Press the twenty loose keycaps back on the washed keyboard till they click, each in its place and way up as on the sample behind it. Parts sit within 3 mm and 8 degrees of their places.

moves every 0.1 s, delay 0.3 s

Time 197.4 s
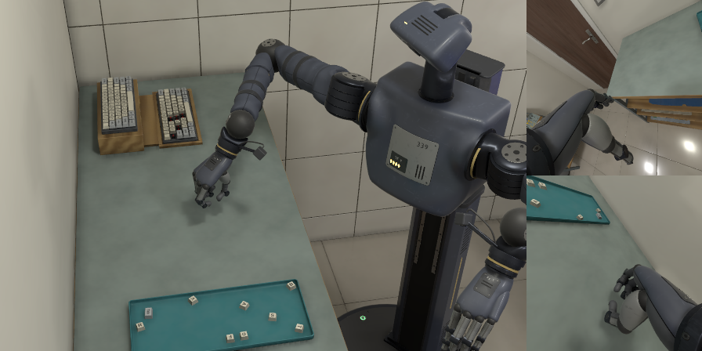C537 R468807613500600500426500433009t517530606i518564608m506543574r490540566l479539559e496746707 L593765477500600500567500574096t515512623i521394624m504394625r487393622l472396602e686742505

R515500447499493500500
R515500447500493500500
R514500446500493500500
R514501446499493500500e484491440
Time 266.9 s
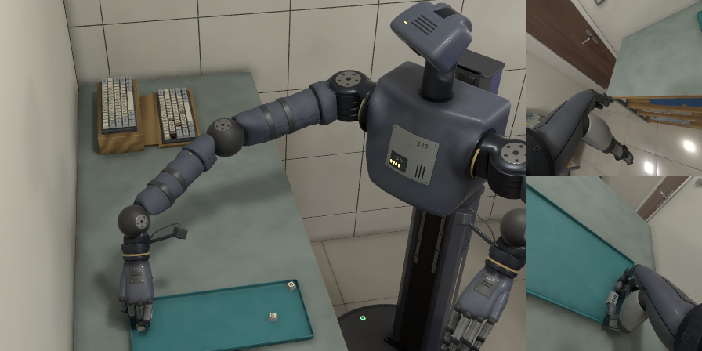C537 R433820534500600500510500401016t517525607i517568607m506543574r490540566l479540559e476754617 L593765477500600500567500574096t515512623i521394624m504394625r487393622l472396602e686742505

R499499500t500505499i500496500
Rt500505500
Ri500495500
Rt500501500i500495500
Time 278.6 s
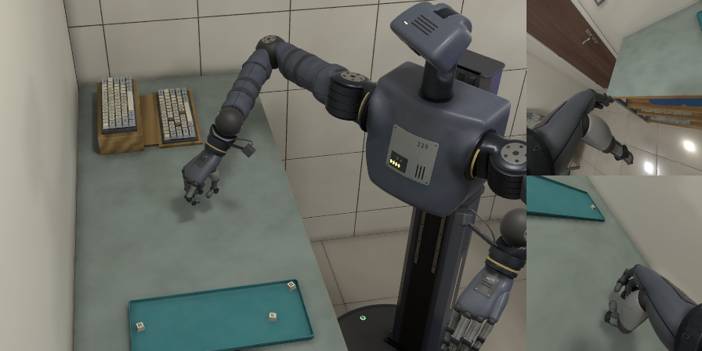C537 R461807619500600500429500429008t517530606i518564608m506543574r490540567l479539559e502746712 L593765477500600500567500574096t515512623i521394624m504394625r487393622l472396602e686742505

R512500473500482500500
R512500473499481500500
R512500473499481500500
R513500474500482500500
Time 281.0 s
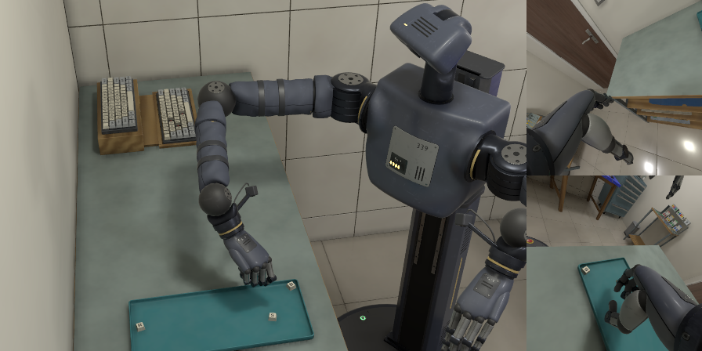C537 R496809548500600500580500440008t517530606i518564608m506543574r490540567l479539559e470743634 L593765477500600500567500574096t515512623i521394624m504394625r487393622l472396602e686742505

R512511477500484500500
R509508484500488500500
R506503489499492500500
R503503495
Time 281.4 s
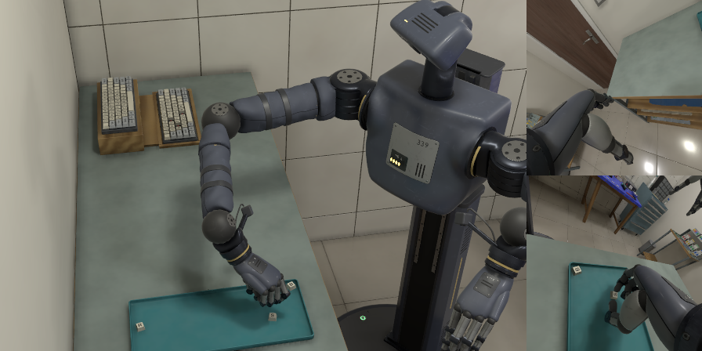C537 R502814537501600500593499464008t517530606i518564608m506543574r490540567l479539559e475748616 L593766477500600500567500574096t515512623i521394624m504394625r487393622l472396602e686741505

R501501499500499501500
hold
hold
hold
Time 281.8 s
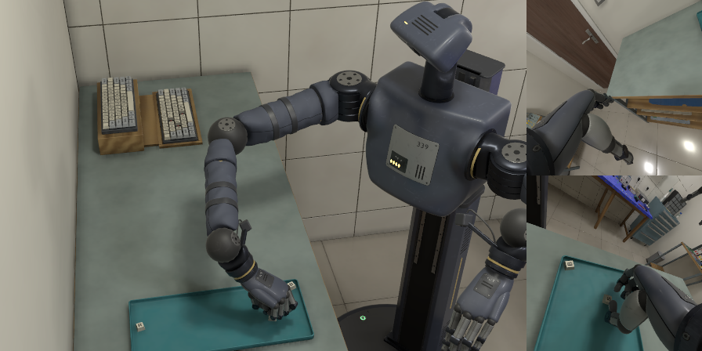C537 R504815532501600500597499474008t517530606i518564608m506543574r490540567l479539559e478750611 L593765477500600500567500574096t515512623i521394624m504394625r487393622l472396602e686741505

R500505501
R500509501
R500510501
R500509500
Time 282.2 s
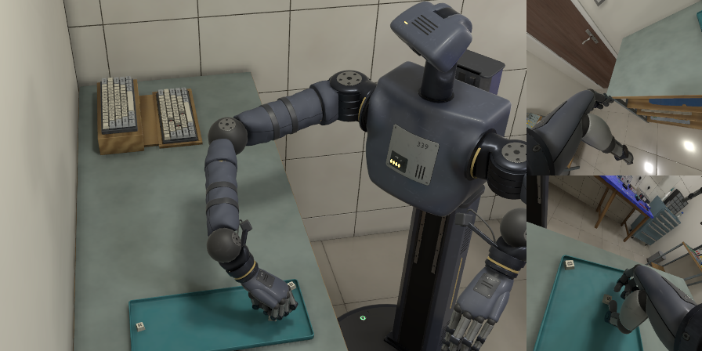C537 R504815532500600500597500474008t517530606i518564608m506543574r490540567l479539559e478750611 L593765477500600500567500574096t515512623i521394624m504394625r487393622l472396602e686741505

R501507500
R501504500
R500501500
hold
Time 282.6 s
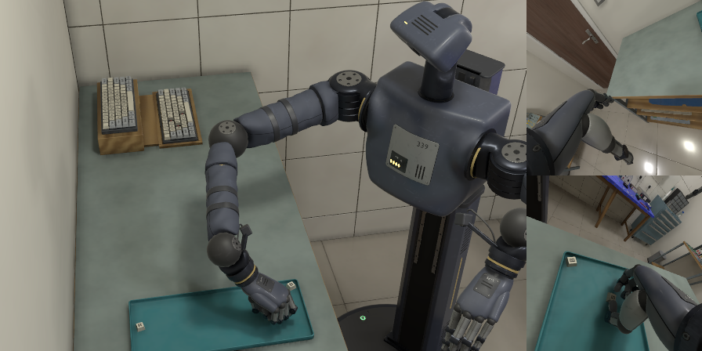C537 R505820533500600500597500474008t517530606i518564608m506543574r490540567l479539559e478752611 L593765477500600500567500574096t515512623i521394624m504394625r487393622l472396602e686741505

Rt500504500i500496500
Ri500495500
Rt500504500i500495500
Ri501495500
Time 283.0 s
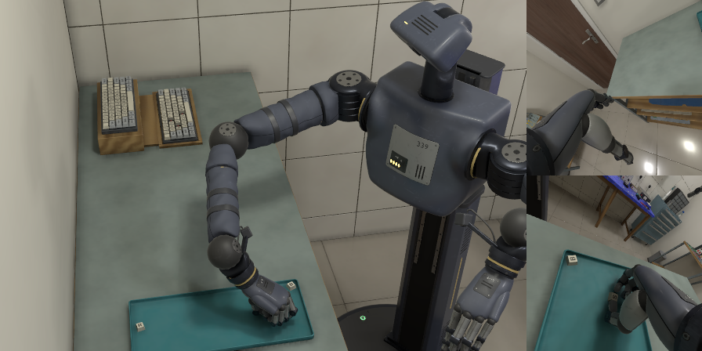C537 R505820533500600500597500474007t517531606i518563608m506543574r490540567l479539559e478752611 L593765477500600500567500574096t515512623i521394624m504394625r487393622l472396602e686741505

Rt500500499i500498499r500500499
Rt501502497i501496497m500500498r500500497l500500498
Rt501505497i501495496m500500497l501500497
Rm500500497r500500497
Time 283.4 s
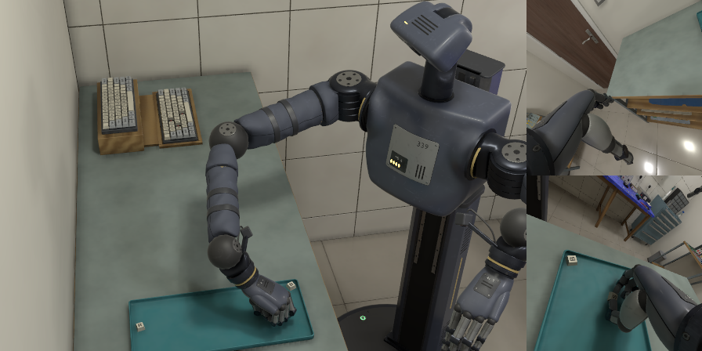C537 R505820533500600500597500474004t517533607i518560609m507543574r490540566l479539559e478752611 L593765477500600500567500574096t515512623i521394624m504394625r487393622l472396602e686741505

Rt500506497i501493497m500500497r500500497l501501497
Rt500506497m500500497r500500497
Rm500500497r500500497l500500498
R500499500m500500497r500500497l500500498
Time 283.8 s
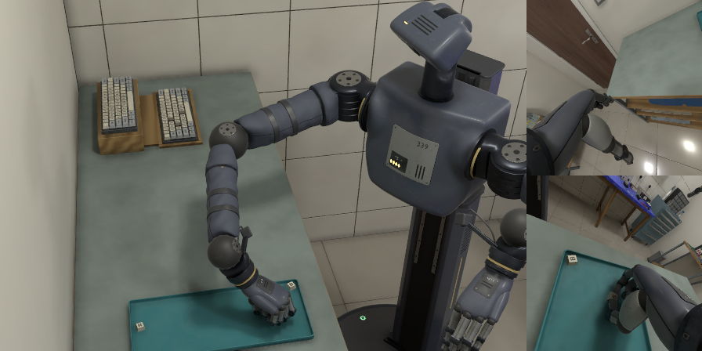C537 R505820533500600500597500474004t518533606i518560608m507543570r490540562l479539556e478752611 L593765477500600500567500574096t515512623i521394624m504394625r487393622l472396602e686741505

R499491502500501500500
R497483505500503500500m500500497r500501497l500501498e494488510
R493482513500509500500e489484521
R490485522500515500500
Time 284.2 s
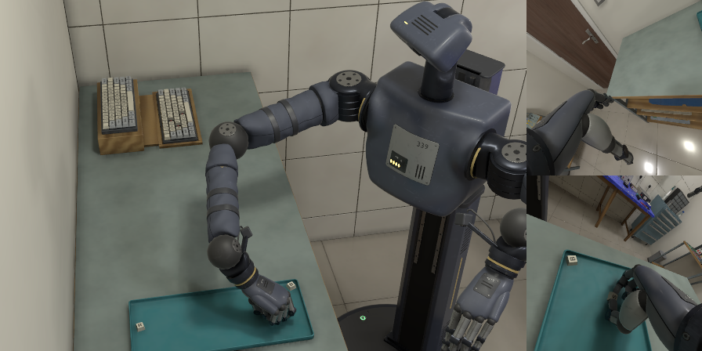C537 R504819533500600500596500473004t518533606i518560608m507544567r490540559l479540553e478752612 L593766477500600500567500574096t515512623i521394624m504394625r487393622l472396602e686741505

R488486527500517500500m500501498r499501499l500501499
R487487528500518499500
R487488527500518499500
R487491527501518500500r500502499
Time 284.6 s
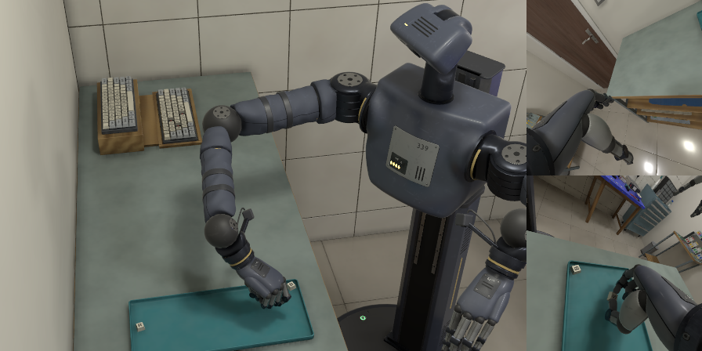C537 R500811543500600500588500452004t518533606i518560608m507544563r490541557l478541551e472745625 L593765477500600500567500574096t515512623i521394624m504394625r487393622l472396602e686742505

R487493528501519500500e497487540
R487495528500519500500
R487498528500518500500
R487500528500518500500
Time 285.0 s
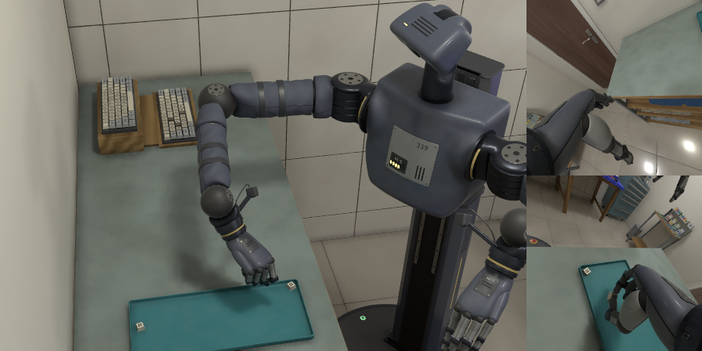C537 R494807555500600500571500429004t518533606i518560608m507545563r490543556l478541551e470741644 L593765477500600500567500574096t515512623i521394624m504394625r487393622l472396602e686742505

R487500527500518500500
R487500527500518500500
R487500527500519500500
R487500528501519500500
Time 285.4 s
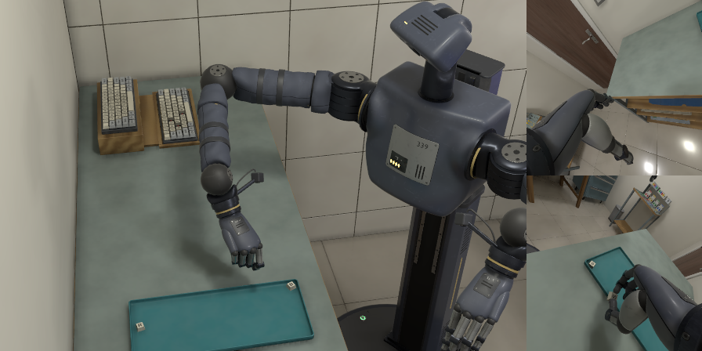C537 R489807566500600500551500414004t518533606i518560608m507545563r490543556l478541551e471739661 L593765477500600500567500574096t515512623i521394624m504394625r487393622l472396602e686742505

R486499528501518500500
R486500528500518500500
R487500527500518500500
R487500527500519500500
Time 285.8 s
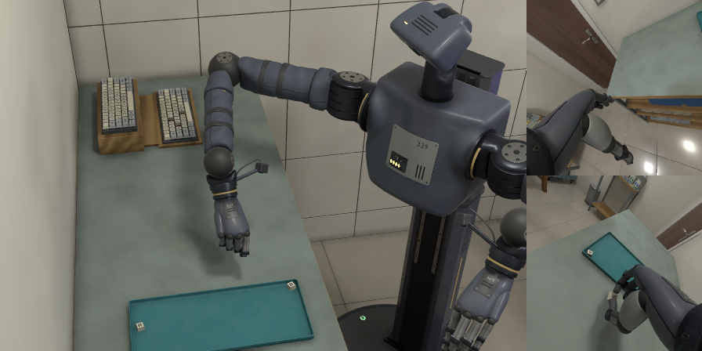C537 R482807579501600500522500402004t518533606i518560608m507545563r490543556l478541551e476739677 L593765477500600500567500574096t515512623i521394624m504394625r487393622l472396602e686741505

R487500527500519500500
R487500527501518500500
R487500528501518500500
R487500528500518501500
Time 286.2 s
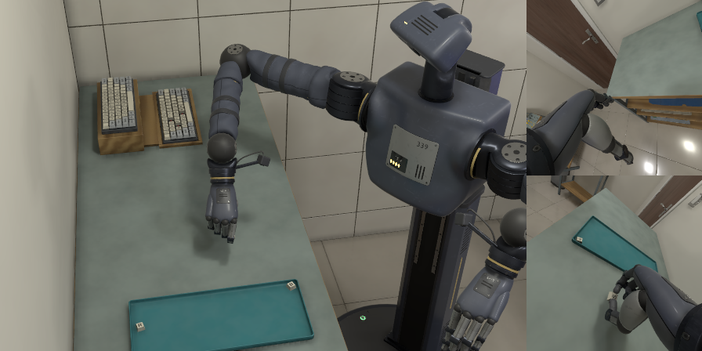C537 R477807590501600499496499400004t518533606i518560608m507545563r490543556l478541551e483741692 L593765477500600500567500574096t515512623i521394624m504394625r487393622l472396602e686742505

R488500528500519501500
R489500528501519500500e522507521
R489500528501518500500e522510521
R488500527500518500500e521508518
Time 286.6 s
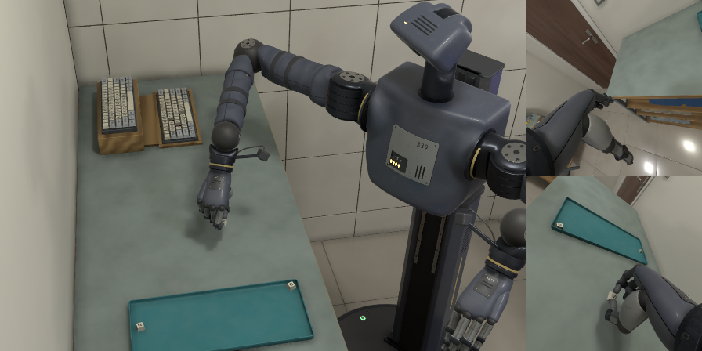C537 R472807602500600499469499405004t518533606i518560608m507545563r490543556l478541551e492743703 L593765477500600500567500574096t515512623i521394624m504394625r487393622l472396602e686742505

R488500528500518500500e521507516
R489500528500518500500
R489500528500519500500
R489500528501519500500
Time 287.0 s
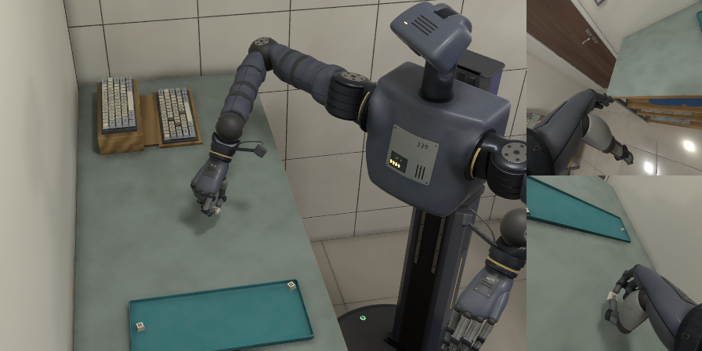C537 R466807615500600500443500418004t518533606i518560608m507545563r490543556l478541551e502747712 L593765477500600500567500574096t515512623i521394624m504394625r487393622l472396602e686742505

R490500529501518500500
R490500529500518500500
R490500529500519500500e519507510
R490500528501519500500e516508508
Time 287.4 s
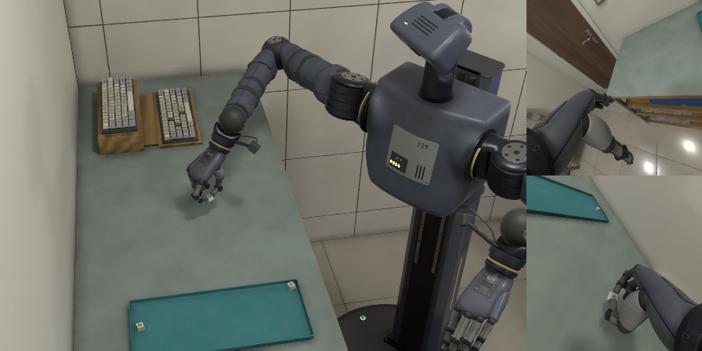C537 R462807627500600500422500437004t518533606i518560608m507545563r490543556l478541551e511749717 L593765477500600500567500574096t515512623i521394624m504394625r487393622l472396602e686742505

R490500528501518500500
R490500529500518500500
R491500529500518500500t499506497
R491500529501519500500
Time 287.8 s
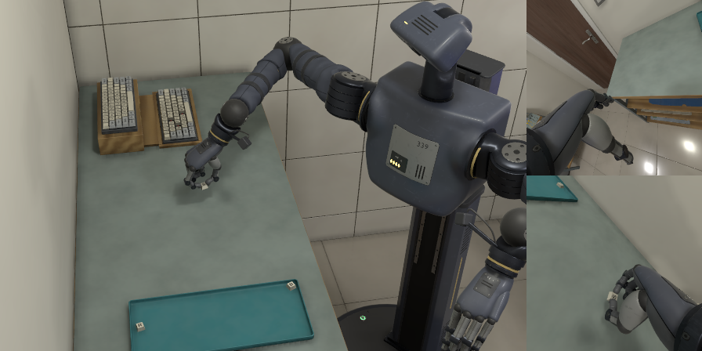C537 R457807640500600500408500461004t518533606i518560608m507545563r490543556l478541551e518752721 L593765477500600500567500574096t515512623i521394624m504394625r487393622l472396602e686741505

R491500529501519500500e510505504
R491500529500518501500e510506502
R491500529500518500500e509504503
R492500529500518500500e506503501
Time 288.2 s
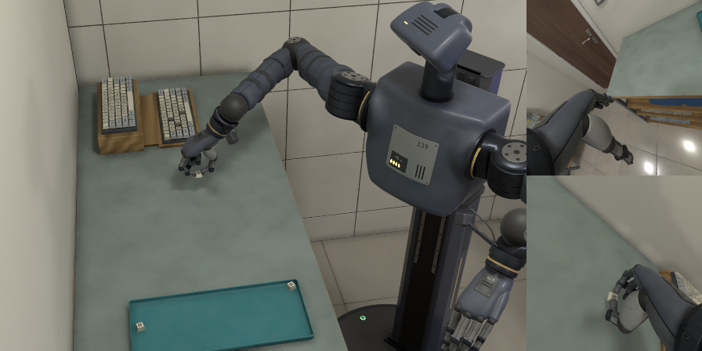C537 R453807655500600500400500492004t517533606i518560608m507545563r490543556l478541551e524753723 L593766477500600500567500574096t515512623i521394624m504394625r487393622l472396602e686742505

R492500529501519500500e504503501
R492500529501519500500e504504501
R492500529500518500500
R492500529500518500500
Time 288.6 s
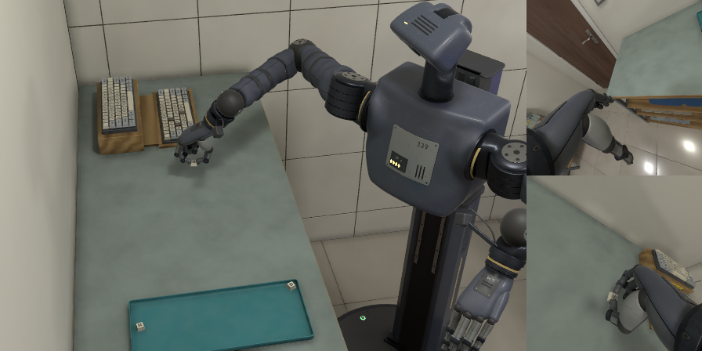C537 R450807666500600500402500517004t517533606i518560608m507545563r490543556l478541551e527755724 L593765477500600500567500574096t515512623i521394624m504394625r487393622l472396602e686742505

R492500530501519500500
R492500529501519500500
R492500529500518500500e499504499
R492500529500518500500
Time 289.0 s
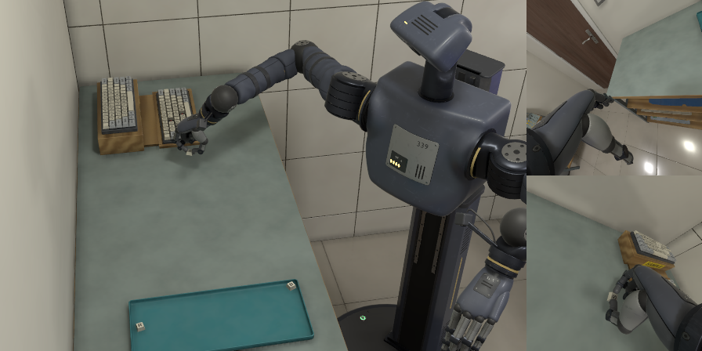C537 R446807679500600500410500544004t517533606i518560608m507545563r490543556l478541551e528756724 L593765477500600500567500574096t515512623i521394624m504394625r487393622l472396602e686741505

R492500529501519500500
R492500529501518500500
R492501529500518500500
R492502529500519500500
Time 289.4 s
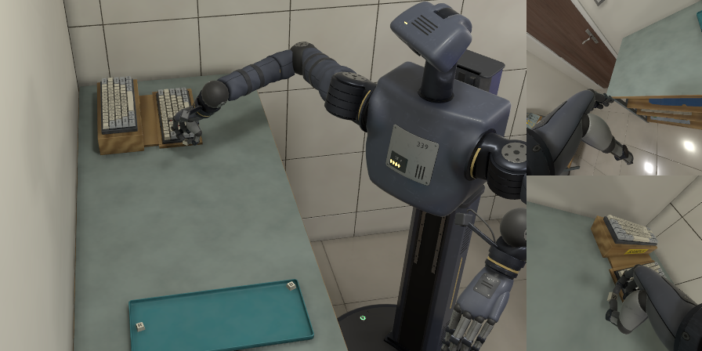C537 R443807692500600500427500568004t517533606i518560608m507545563r490543556l478541551e527757723 L593765477500600500567500574096t515512623i521394624m504394625r487393622l472396602e686742505

R492503529501519501500e491503496
R492504529501518501500e492504496
R492506529500518500500
R492507529500518500500
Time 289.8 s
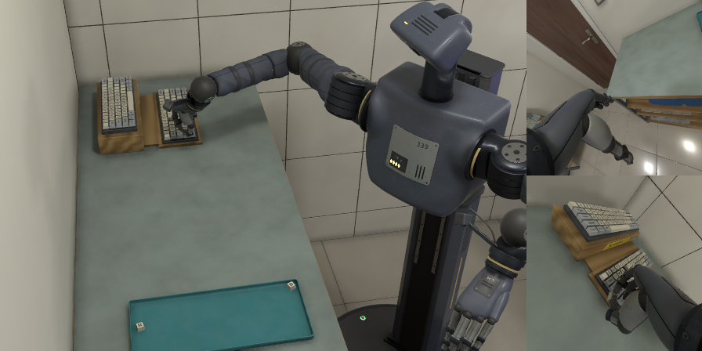C537 R439808705500600500449500586004t517533606i518560608m507545563r490543556l478541551e524757722 L593765477500600500567500574096t515512623i521394624m504394625r487393622l472396602e686742505

R493507528500518500500
R493507525500516500500
R495506519501512500500
R497503512501508500500
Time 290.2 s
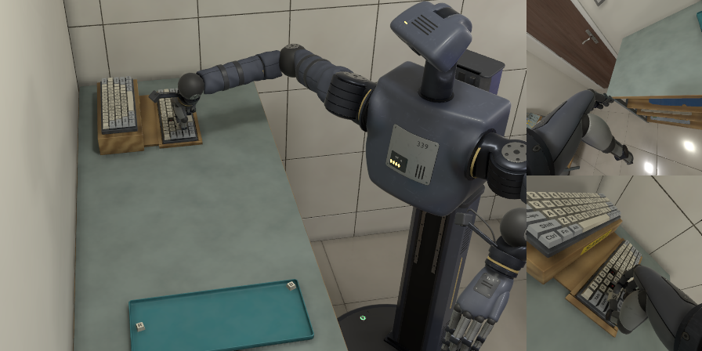C537 R436811718500600500474500597004t517533606i518560608m507545563r490543556l478541551e519757720 L593765477500600500567500574096t515512623i521394624m504394625r487393622l472396602e686741505

R499501506500504500500
R500500502
R500500501
hold
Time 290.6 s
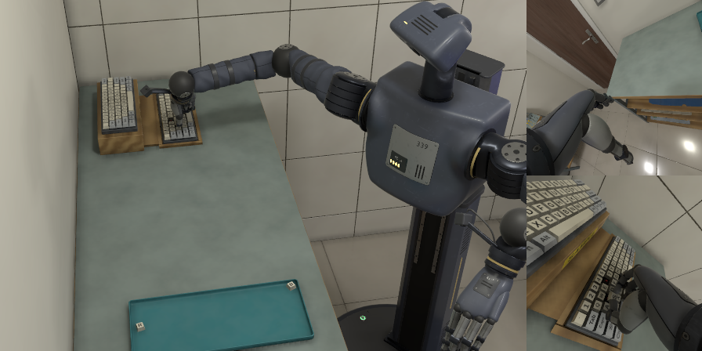C537 R434813724500600500487500599004t517533606i518560608m507545563r490543556l478541551e516756719 L593765477500600500567500574096t515512623i521394624m504394625r487393622l472396602e686741505

hold
hold
R500501499500503500500
R499503499500505500500
R499504499500504500500
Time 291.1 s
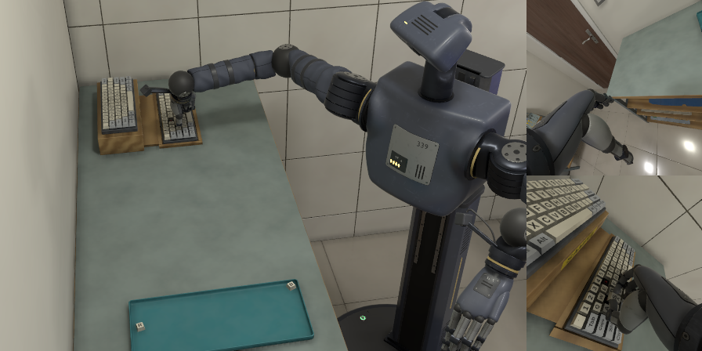C537 R434813724500600500487500599004t517533606i518560608m507545563r490543556l478541551e516756719 L593765477500600500567500574096t515512623i521394624m504394625r487393622l472396602e686741505

R500505500
R500504500
R500503500
hold
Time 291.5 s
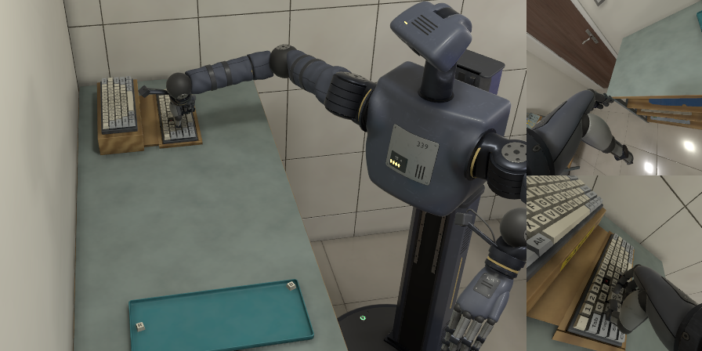C537 R434815724500600500493500600004t517533606i518560608m507545563r490543556l478541551e514756718 L593765477500600500567500574096t515512623i521394624m504394625r487393622l472396602e686741505

Rt500504498i501495497
Rt500501499i500498499
Rt500499500i500501500
Rt500498500i500502500
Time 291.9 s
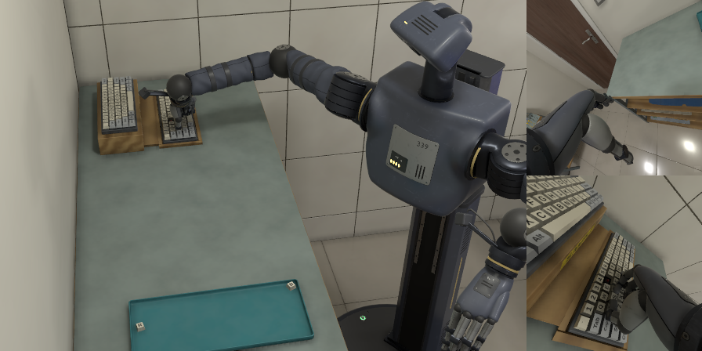C537 R434815724500600500493500600004t517533606i518560608m507545563r490543556l478541551e514756718 L593765477500600500567500574096t515512623i521394624m504394625r487393622l472396602e686741505

hold
Rt500499500i500502500m500499502r500499502l500499501
Rt500501500m500499505r500498504l500500503
Rt500501500m500499505r500498504l500500503
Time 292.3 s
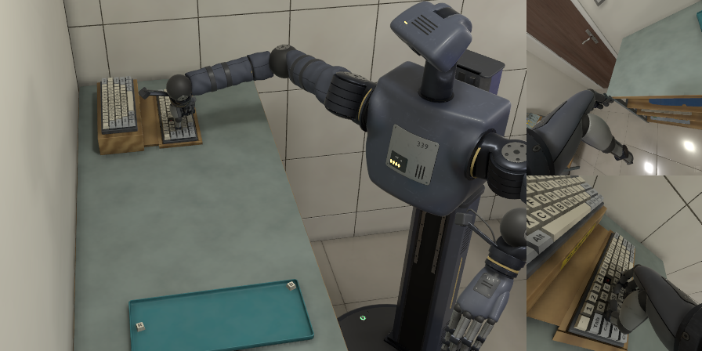C537 R434815724500600500492500600007t517531606i518561608m507545563r490543556l478541551e514756718 L593765477500600500567500574096t515512623i521394624m504394625r487393622l472396602e686741505

Rr500500502l500500502
R500499500r500500501
R500492497500499500500r500500501e501503500
R501484492500498500500m500500503r500500502l501499503
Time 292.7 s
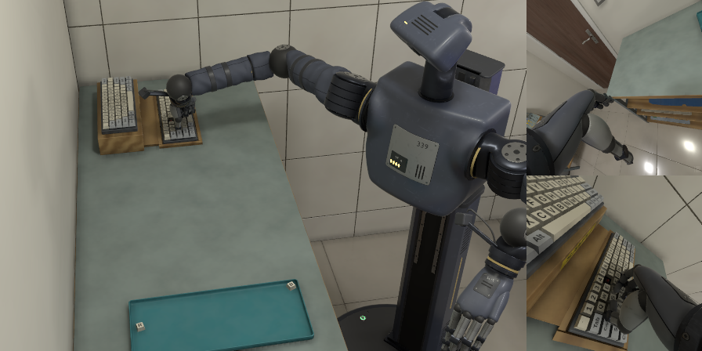C537 R434815724500600500492500600006t517532606i518563608m507543568r490541560l478541554e514756718 L593765477500600500567500574096t515512623i521394624m504394625r487393622l472396602e686741505

R502484476500493500500m500500504r500499503l501498503
R503488459501488500500t500496500i499503499m500500504r500498503l501499503
R503491449501485500500m500500503r500499503l501499502
R503493446500484500500l500500502
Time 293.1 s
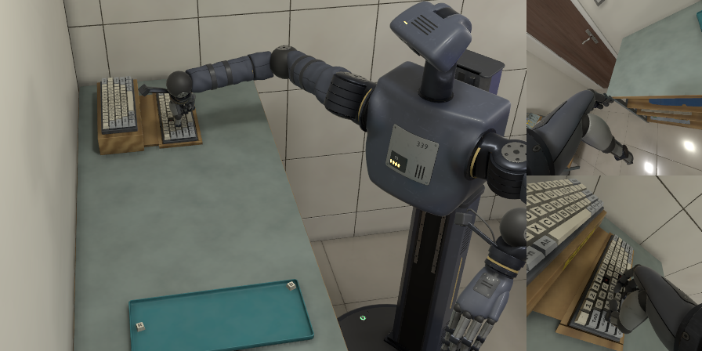C537 R434810719500600500487500599006t517532606i518563608m507543571r490541562l478540557e515757718 L593765477500600500567500574096t515512623i521394624m504394625r487393622l472396602e686741505

R504496446499484499500i500501500e492499496
R504498446499484499500r500500501l500500501e489500494
R503499446500483500500
R504500446500483500500
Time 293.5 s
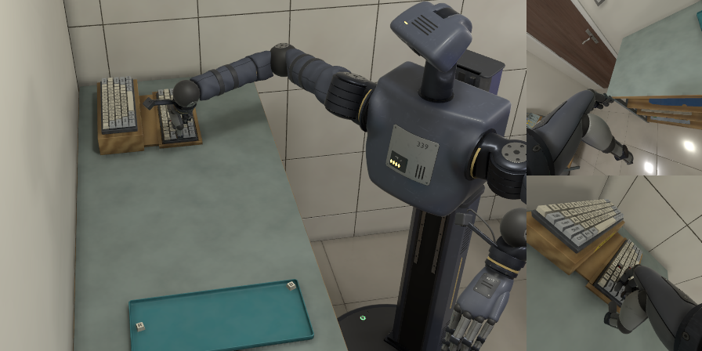C537 R436807696500600501465499593011t517528606i517566607m507543574r490540565l479539559e512755717 L593765477500600500567500574096t515512623i521394624m504394625r487393622l472396602e686741505

R504500445499484500500
R504500445499484500500
R505500446500483500500
R506500447500483499500
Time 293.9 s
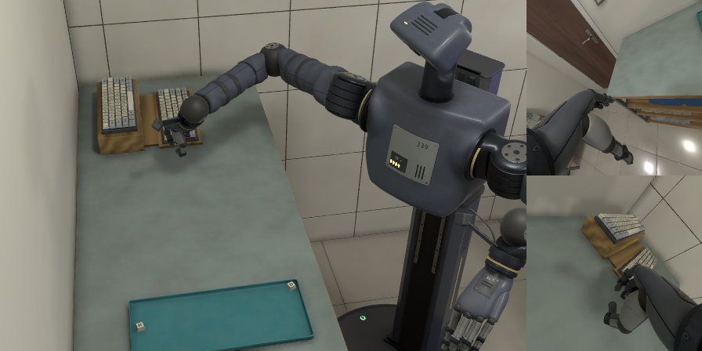C537 R437807671499600501442499582011t517528606i518566607m507543574r490540566l479539559e504752712 L593765477500600500567500574096t515512623i521394624m504394625r487393622l472396602e686742505

R509500447499483499500
R512500447499483500500
R516500448499483500500
R519499449499483500500
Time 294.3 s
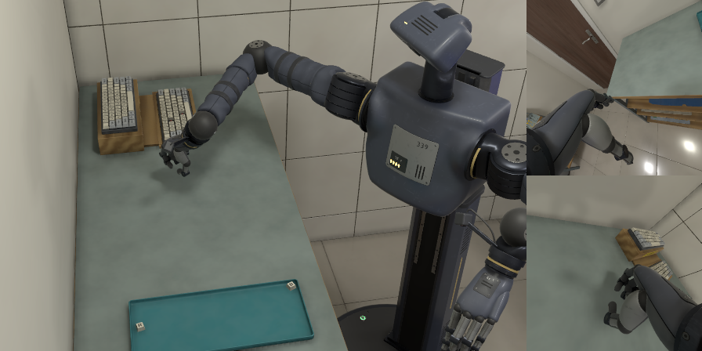C537 R441807645500600500421499561011t517528606i518566607m507543574r490540566l479539559e493745704 L593765477500600500567500574096t515512623i521394624m504394625r487393622l472396602e686742505

R523499451500482500500
R526500452500482500500
R529500454500483500500
R532500456499483499500e484489468
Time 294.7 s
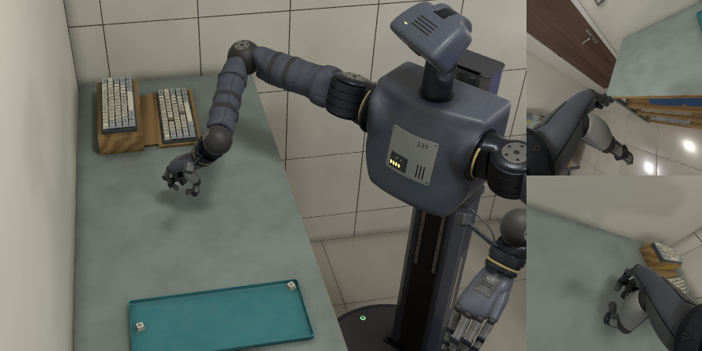C537 R448807625499600500409499541011t517528606i518566607m507543574r490540566l479539559e484740692 L593765477500600500567500574096t515512623i521394624m504394625r487393622l472396602e686742505

R534500458499483499500
R536499460500483500500
R539500462500483500500
R540500463500483500500e489493459
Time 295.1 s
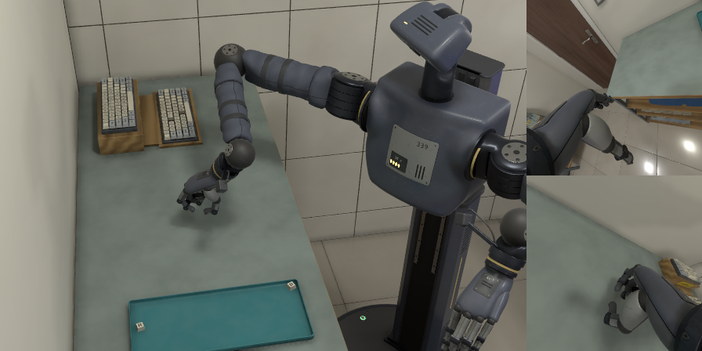C537 R462807605500600500401500516011t517528606i518566607m507543574r490540566l479539559e476736678 L593765477500600500567500574096t515512623i521394624m504394625r487393622l472396602e686741505

R541500464499484499500e492492455
R541499464499484499500e494492454
R540500464500484500500
R540502464500484500500
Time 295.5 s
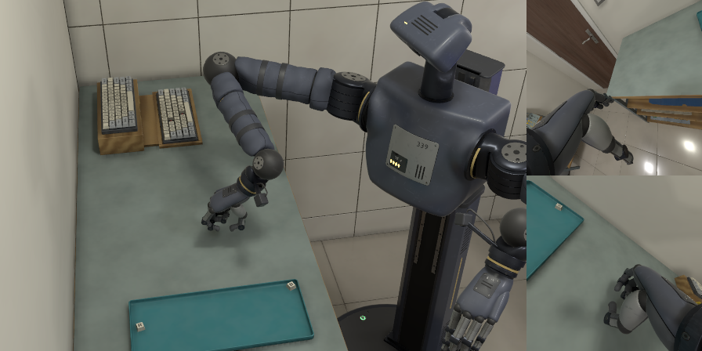C537 R480807588499600500400499491011t517528606i518566607m507543574r490540566l479539559e471733659 L593765477500600500567500574096t515512623i521394624m504394625r487393622l472396602e686742505

R540506464500484499500e503500449
R539509464500484499500
R537511466499484500500
R534512470499486500500
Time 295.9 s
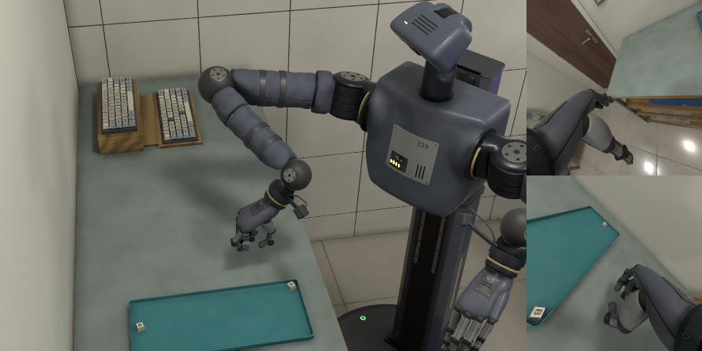C537 R498808572500600500406500467011t517528606i518566607m507543574r490540566l479539559e471732637 L593765477500600500567500574096t515512623i521394624m504394625r487393622l472396602e686741505

R525511478500490500500e509507469
R516507486500493500500e507503480
R508503493e503502491
R503501498499499499500e501501498
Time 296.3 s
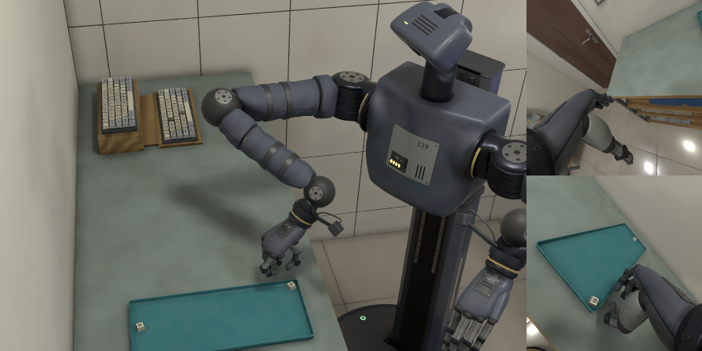C537 R512813559499600500414500448011t517528606i518566607m507543574r490540566l479539559e474736618 L593766477500600500567500574096t515512623i521394624m504394625r487393622l472396602e686742505

hold
hold
hold
R500504500503500496500
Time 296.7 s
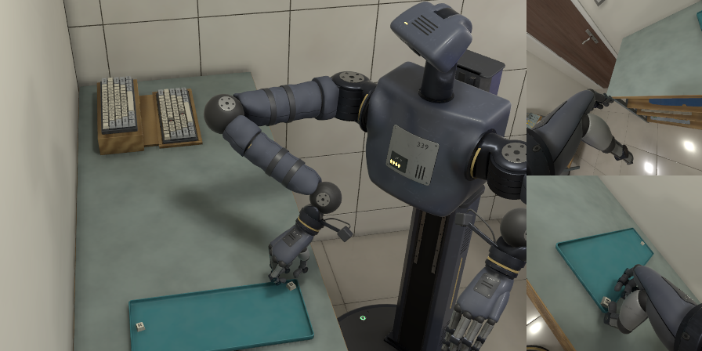C537 R514814557500600500416500446011t517528606i518566607m507543574r490540566l479539559e475736616 L593765477500600500567500574096t515512623i521394624m504394625r487393622l472396602e686742505

R500508499506500492500
R499510499506500492500
R499510500504500493500
R500508500502500496500
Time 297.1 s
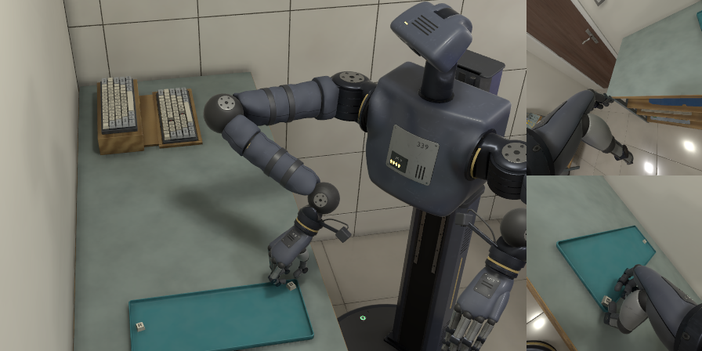C537 R515816557506600504416507446011t517528606i518566607m507543574r490540566l479539559e475737617 L593765477500600500567500574096t515512623i521394624m504394625r487393622l472396602e686742505

R500506500
R499504500
R498503499
R496502498
